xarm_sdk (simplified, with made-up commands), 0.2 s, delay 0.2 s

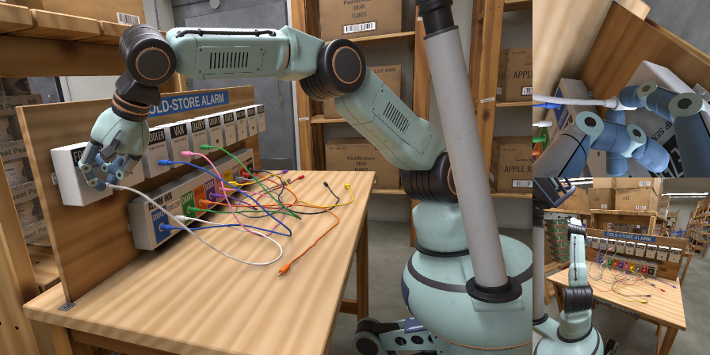R 550 428 220, 55 -1 -83, 83 0 55, 17, tips 0 28 101, 11 0 142, -10 -1 141. Base. Camera 43 893 371, 37 -89 -26, -93 -36 -8
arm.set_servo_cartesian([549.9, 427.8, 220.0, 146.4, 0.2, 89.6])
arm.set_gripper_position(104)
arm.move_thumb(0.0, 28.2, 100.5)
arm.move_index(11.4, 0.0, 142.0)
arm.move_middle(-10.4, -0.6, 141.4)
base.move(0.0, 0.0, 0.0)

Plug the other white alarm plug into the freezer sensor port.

arm.set_servo_cartesian([550.8, 427.6, 220.0, 146.4, 0.2, 89.6])
arm.set_gripper_position(80)
arm.move_thumb(0.0, 28.1, 100.6)
arm.move_index(-7.5, -1.0, 132.0)
arm.move_middle(7.9, -1.5, 131.8)
base.move(-0.1, 0.0, 0.0)
